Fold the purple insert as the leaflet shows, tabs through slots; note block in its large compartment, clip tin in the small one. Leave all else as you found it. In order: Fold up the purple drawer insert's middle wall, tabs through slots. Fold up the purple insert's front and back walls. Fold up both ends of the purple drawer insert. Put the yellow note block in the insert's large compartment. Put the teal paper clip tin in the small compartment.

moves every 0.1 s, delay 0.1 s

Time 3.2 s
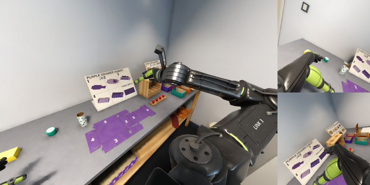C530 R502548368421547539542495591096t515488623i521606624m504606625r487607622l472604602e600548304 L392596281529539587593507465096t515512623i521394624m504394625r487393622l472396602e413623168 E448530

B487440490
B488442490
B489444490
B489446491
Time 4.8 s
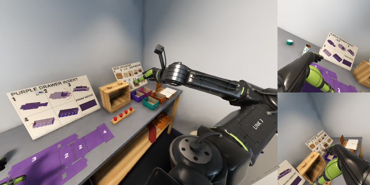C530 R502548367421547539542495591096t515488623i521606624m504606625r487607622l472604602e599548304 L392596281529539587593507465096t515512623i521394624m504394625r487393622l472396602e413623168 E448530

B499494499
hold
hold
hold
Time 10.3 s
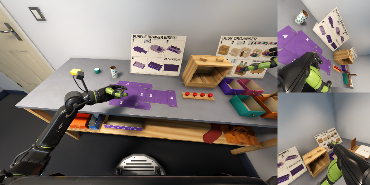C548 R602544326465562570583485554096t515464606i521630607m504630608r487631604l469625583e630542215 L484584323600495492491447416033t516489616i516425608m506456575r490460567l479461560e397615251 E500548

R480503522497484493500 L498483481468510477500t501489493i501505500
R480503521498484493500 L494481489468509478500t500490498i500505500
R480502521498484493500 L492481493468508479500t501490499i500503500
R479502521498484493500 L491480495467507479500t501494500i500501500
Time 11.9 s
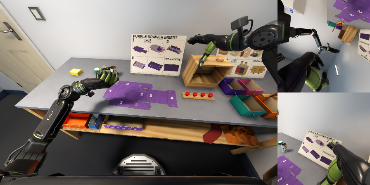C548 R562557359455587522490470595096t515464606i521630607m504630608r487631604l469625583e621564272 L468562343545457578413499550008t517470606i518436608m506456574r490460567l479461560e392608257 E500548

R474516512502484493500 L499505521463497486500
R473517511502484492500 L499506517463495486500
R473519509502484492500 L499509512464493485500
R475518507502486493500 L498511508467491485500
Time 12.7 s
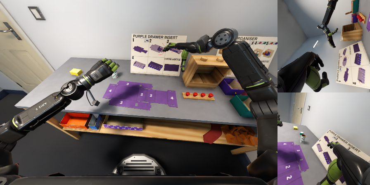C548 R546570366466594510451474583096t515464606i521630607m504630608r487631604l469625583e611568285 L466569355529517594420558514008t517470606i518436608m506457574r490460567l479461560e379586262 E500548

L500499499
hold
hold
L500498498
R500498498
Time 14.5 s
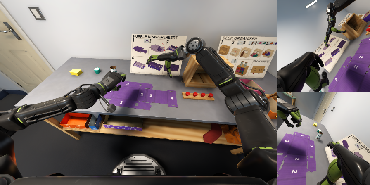C548 R527589367484599502416485553096t515464606i521630607m504630608r487631604l469625583e594573297 L477595342516583553453554430008t517470606i518436608m506457574r490460567l479461560e386578279 E500548

R480526494501484493500 L533540488466483504500
R480526492501483493500 L543534491467484507500
R482526491501484494500 L550528493469485508500
R485522492501486495500e485502506 L548518494475488507500
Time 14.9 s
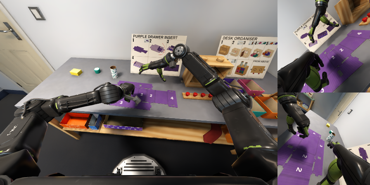C548 R518601364495600500405495529096t515464606i521630607m504630608r487631604l469625583e586576300 L493612335504600507473508404008t517470606i518436608m506457574r490460567l479461560e414583298 E500548

R488518493500489496500 L540511495482491506500
R492508495500493497500 L523504497491495503500
R497502497
L499499499
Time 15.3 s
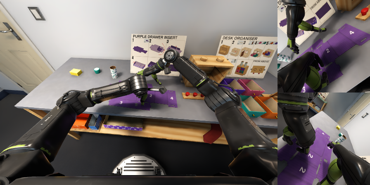C548 R514608362500600500401500516096t515464606i521630607m504630608r487631604l469625583e581576302 L507617332497599484484484403008t517470606i518436608m506456574r490460567l479461560e429583303 E500548

R499499499
hold
hold
Li503508502
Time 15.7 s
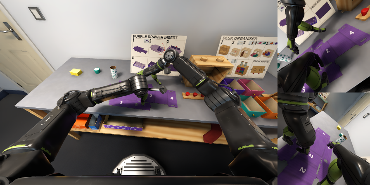C548 R514608362500600500401500516096t515464606i521630607m504630608r487631604l469625583e582576302 L507617332498599485484485402008t517470606i518436608m506456574r490460567l479461560e429583303 E500548

Li503512492
Li502512492
Li500511491
Li500510491
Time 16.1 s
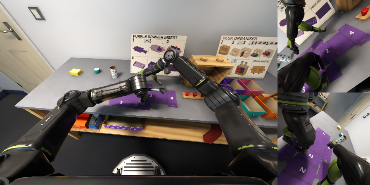C548 R514608362500600500401500516096t515464606i521630607m504630608r487631604l469625583e582576302 L507617332498599485484485402001t517470606i521451600m506457574r490460567l479461560e429583303 E500548

Li499509491
Li499508492
Li499508493
Li499507493
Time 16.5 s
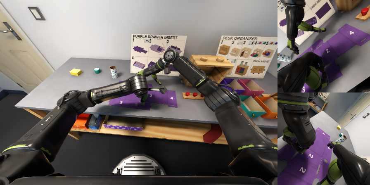C548 R514608362500600500401500516096t515464606i521630607m504630608r487631604l469625583e582576302 L507617332498599485484485402000t517470606i520463589m506457574r490460567l479461560e429583303 E500548

Li499506494
hold
hold
R501514502 L500502501
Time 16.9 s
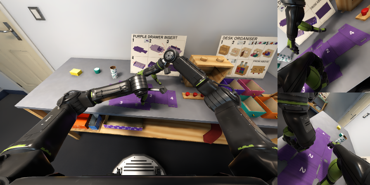C548 R514608362500600500401500516096t515464606i521630607m504630608r487631604l469625583e582576302 L507617332498599485484485402000t517470606i519469583m506457574r490460567l479461560e429583303 E500548

R502529504500499500500 L501505503
R501534502 L501507504
R500530500 L501507504
R500525499 L502507503
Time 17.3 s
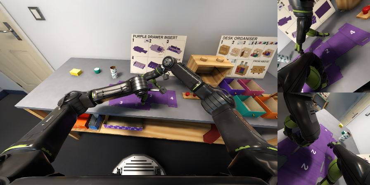C548 R515621363500600499401500515096t515464606i521630607m504630608r487631604l469625583e580582300 L507620334498599485484485402000t517470606i519469583m506457574r490460567l479461560e430585303 E500548

R499519499 L502507503
R499514499 L500507503
R500512499 L500507502
R500513499 L500508501
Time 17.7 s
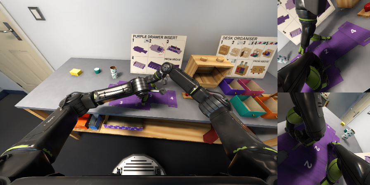C548 R515627364500600500401500515096t515463605i521630607m504631607r487631604l469625583e579585300 L508624336498599485484485402000t517470606i519469583m506457574r490460567l479461560e431586303 E500548

R500516499500500500500t500501501 L500508501
R501518499t500501502 L500509503e500501500
R501520498 L500509504
Rt499502503m499498503 L500505506
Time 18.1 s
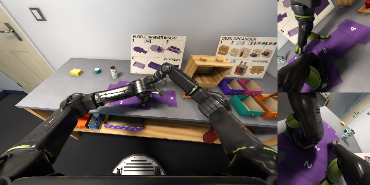C548 R515628365501600502401500515096t516462604i521630607m505632606r487631604l469625583e578585301 L508627338498599485484485402000t517470605i519469583m506457574r490460567l479461560e431587303 E500548

Ri500499500 L500505509
Rt499503503m499497504 L501505512499499500500
Ri500499500 L501505513
Rt499503504m499496504 L501504513
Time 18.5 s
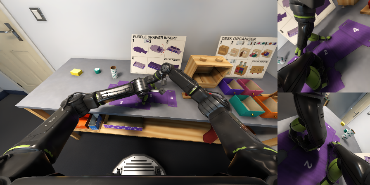C548 R515628365500600502401500515096t515462604i521630607m504632606r487631604l469625583e578585301 L509627341498599485485485402000t517469605i519469583m506457574r490460567l479461560e432586304 E500548

Rm499496504 L500504511
Rt500504504 L500504511
Rt500504504m500495505 L500505512501500500500
Rt500504505 L500503510503500500500
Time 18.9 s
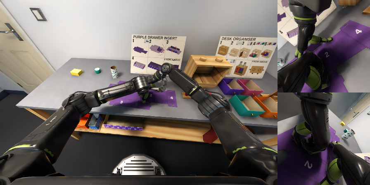C548 R515628366501600502401500515096t514463605i521630607m503632607r487631604l469625583e579585302 L510627344498599485484484403000t517474609i519469583m506457574r490460567l479461560e433586305 E500548

Rt501504505m501494505 L499500508506499499500
L499498508510499498500
Rt501505505 L500496507512500498500
Rm501493505 L500497506508500499500
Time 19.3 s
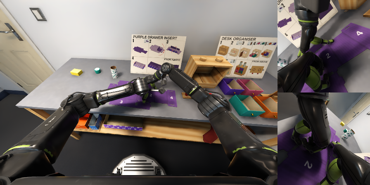C548 R515627366500600502401500515096t515462605i521629607m503632607r487631604l469625583e578585302 L509626345499600497484497401000t517475610i519469583m506457574r490460567l479461560e431587304 E500548

hold
hold
R501519498497500499500t500507507i500494505m501489508r500494505l501496505 L500496507508499499500
R501517498497500498500t500514511i500488510m501485511r500488510l503491510 L500493506514499498500e492500498
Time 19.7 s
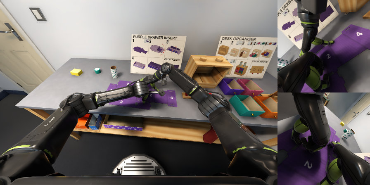C548 R515627366501600502401500515096t514463605i521628608m503632607r487629606l470624585e578585302 L509625345500600503484503401000t517475611i519469583m506457574r490460567l479461560e430587303 E500548

R501517497t501513511m501486511r500488509 L500491505516500497500e491500498
R501517496i500487510m501485511r500488509l501490509 L499490504517500497500e492502497
R502518496i500484510m501483511r500487508l500489509 L499491504516500497500e493503497
R502518496i501482511m501481511r501486508l500489508 L500491504514499497500
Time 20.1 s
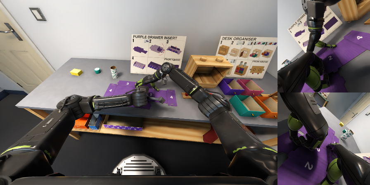C548 R514626366498600503401498515096t512465608i520622615m503629614r487620615l472611598e579585301 L509622345504596526484527405000t518475610i519469583m506457574r490460567l479461560e427588302 E500548

R503518496t503513509i501479510m501480510r501484507l500490507 L500492504510499498500
R505518496t503514509i501478508m502478509r501484505l501490506 L500492505507500499500
R505517496t502513508i501478506m502478507r500484503 L500493505
R506517496t502513507i501483505m502479506l500494503 L499493505
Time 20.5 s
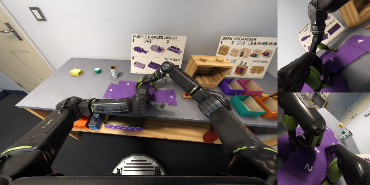C548 R514624366498600503401498515096t513472615i520610622m503620620r487606620l472598606e579584301 L510620345506593536485537408000t518474610i519469583m506457574r490460567l479461560e426589301 E500548

R505517496t502513507i501489504m501481505r500489501l500493503 L499492505
R505516496t503514507i500492503r500486501l500497501 L500492504
R504515496t503514507i500491503m501483504r500492501l500496501 L500493504
R504514497t503520507i501490502r500493501 L500493503
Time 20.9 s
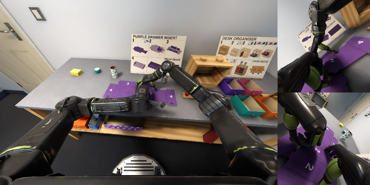C548 R514624365499600502401498515096t513476618i520605624m503614622r487595621l472592608e579584301 L509617346506593537485537408000t518471607i519469583m506457574r490460567l479461560e426588301 E500548

R505513497t502522506m501485503r500494501 L500496500
R505512496t502522506i500494502 L500496499
R504511497t501520505i500489502 L500496499
R503510497 L500497499
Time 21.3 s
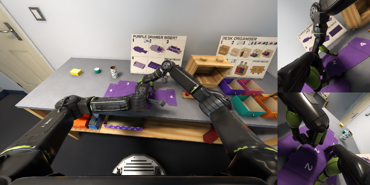C548 R514623365499600502401499515096t514488621i521603624m503612623r487592622l472590608e579583301 L509616345506593537485537408000t517470606i519469583m506457574r490460567l479461560e426588301 E500548

R502509497t501514504i500491501 L499497498
R502509497i500491501m501502500 L499497495
Ri500491501 L498497488
R501509497i500491501 L497498482
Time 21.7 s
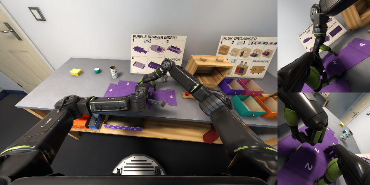C548 R515623365501600501401501515096t513491623i521600624m504609623r487589622l472590608e579583301 L509614343506593537485537408000t517470606i519469583m506457574r490460567l479461560e425588301 E500548

R500508497t502510501i500490501 L495499476e497503498
Re501500500 L494500473e497503498
R500507497t502509501i500489502 L491502477e494504496
Rt501509501i500493502 L488504482e489505494
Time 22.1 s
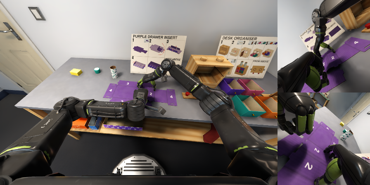C548 R515622365502600500401502515096t514493623i521599624m504611623r487589622l472590608e579581302 L506614332506593537485538408000t517470606i519469583m506457574r490460567l479461560e423589299 E500548

R500506497t501509501 L486506485e487504493
Rt501513502i500489502m500497501r500507500l500507498 L485506486
R501506498t502531501i500480502m500492501 L485506486
R501506498t504549496i499470501m500487502 L487505486
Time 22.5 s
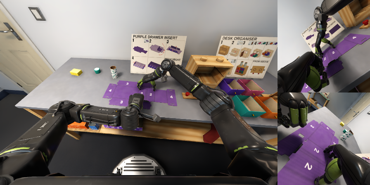C548 R515622364502600500401502515089t514498624i521596625m504607624r487595622l472596607e579581301 L500617326506593537485538408000t517470606i519469583m506457574r490460567l479461560e418591296 E500548

Rt504552492i499470499m500487501 L492503491
Rt504544486i500478496m500484501r500493500l500494502 L497501498
Rt499476502i501507499m500485500r500488500l500490503
Rt498458508i501521501m500493501r500495500l500496502
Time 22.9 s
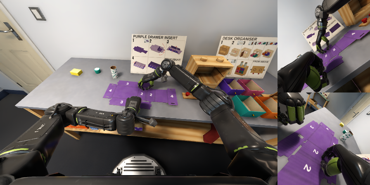C548 R514622364500600500401500515024t517543618i521569624m504594624r487589622l472591608e580582301 L498619324506593537485537408000t517470606i519469583m506457574r490460567l479461560e416592295 E500548

Rt498462506i500521501m499493501
Rt499475501i500510500m499496500
Rt499476500i500501500m499500500
R501499500500500500500t499478499i500499500
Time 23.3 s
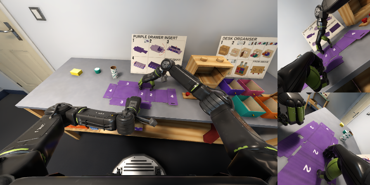C548 R514622364501600500401501515061t516512624i521590625m504587625r487589622l472591609e580581302 L498619324506593537485537408000t517470606i519469583m506457574r490460567l479461560e416592295 E500548

Rt499481499m500501500
Rt499496500i500499500
Rt500506501
Rt500509501
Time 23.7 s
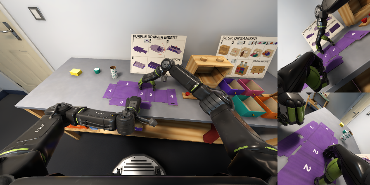C548 R514622364501600500401501515075t514499624i521589625m504589625r487589622l472591609e579581301 L498618324506593537485537408000t517470606i519469583m506457574r490460567l479461560e416592294 E500548

R501498499t501495500i500511500m501512500r500511500l500509496 L500499500499500500500
R504494503500499501500t501481497i500522496m501527497r500523497l500518490 L503499504495500501500
R506490505t500473492i500527490m501538487r500532488l499526482 L506499508492500501500
R505490503t501473486i500527484m500530483r501527485l498523481 L508499509490500501500
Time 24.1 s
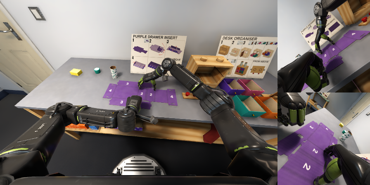C548 R516620365500600500401500514096t515483621i521610621m505616621r487613618l472610598e579580301 L499619326505595531485531406000t517470606i519469583m506457574r490460567l479461560e417591296 E500548

R502493500t500481486i500519487m499515487 L508499509490499502500
Rt499489490i500511491r500508493l498507492 L507499509490499502500
Rt499495494r500504496 L507499509490500501500
L507499509491500501500
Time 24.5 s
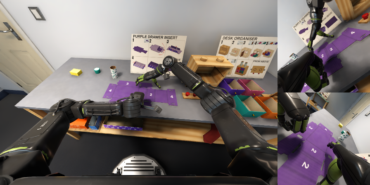C548 R516619366500600500401500514096t515464607i521629607m504631608r488630605l469625584e579580302 L503619329502599515485515402000t517470606i519469583m506457574r490460567l479461560e422589298 E500548

L506499509491499501500
L506499509490499501500
L507499509490500501500
L507499509491500502500
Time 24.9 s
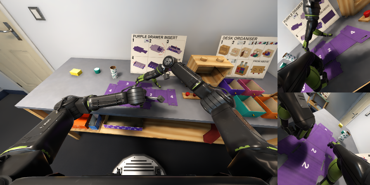C548 R516619366500600500401500514096t515464606i521630607m504631608r488631604l469625583e579580301 L506619333500600500486500401000t517470606i519469583m506457574r490460567l479461560e426587301 E500548

L507499509491500502500
L507499509490499501500
L506499508491499501500
L502499504
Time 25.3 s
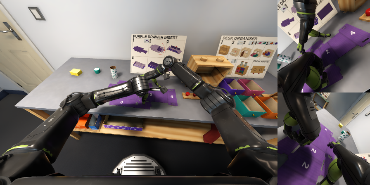C548 R516619366500600500401500514096t515464606i521630607m504631608r488631604l469625583e579580301 L509619336498599485487485402000t517470606i519469583m506457574r490460567l479461560e433585303 E500548

L500499500
hold
hold
hold
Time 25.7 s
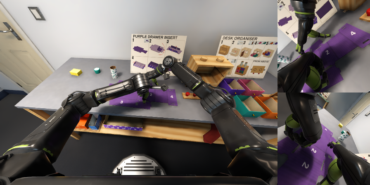C548 R516619365500600500401500514096t515464606i521630607m504631608r488631604l469625583e579580301 L509619337498599485487484402000t517470606i519469583m506457574r490460567l479461560e433585303 E500548

hold
R499499499 L499500500
R498499499 L498500500
L498499500
Le498497501
hold
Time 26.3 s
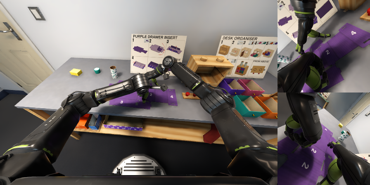C548 R516619366500600500401500514096t515464606i521630607m504631608r488631604l469625583e579580301 L508619337498599485487484402000t517470606i519469583m506457574r490460567l479461560e432585303 E500548

hold
R498505498500500501500 L500502499
R496515497 L500507500
R497520498500499501500 L500510501500501500500
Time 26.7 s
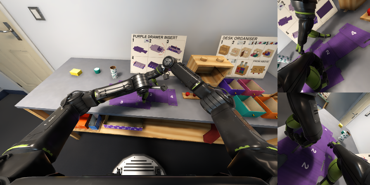C548 R515621365499600500401499514096t515464606i521630607m504631608r488631604l469625583e579582301 L508620337498599485487484402000t517470606i519469583m506457574r490460567l479461560e432585303 E500548

R499519498 L499510501
R499515499 L499510501
R499513499 L500510501
R501515499 L500509502
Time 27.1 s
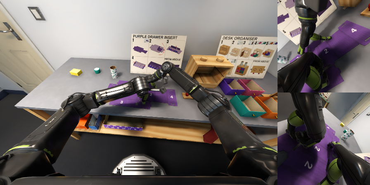C548 R514627365499600500401499513096t515463605i521630607m504631608r488631604l469625583e577584301 L508625338498599485486484402000t517470606i519469583m506457574r490460567l479461560e432587302 E500548

R501517499 L500509503
R501519498m500499501 L501507505
R501520498m500498502 L500506508
R501520498499500502500t500502503 L500505511
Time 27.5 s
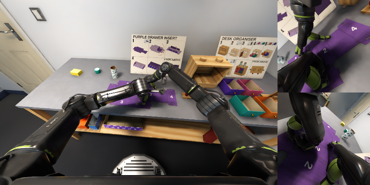C548 R514628367500600501401500513096t515462604i521630607m504632606r488631604l469625583e577584303 L509627341498599485486485402000t517469605i519469583m506457574r490460567l479461560e433588303 E500548

Rm500497503 L501505512
Rt500503503 L501505513
Rt500503504m500496504 L500504512
L500504512
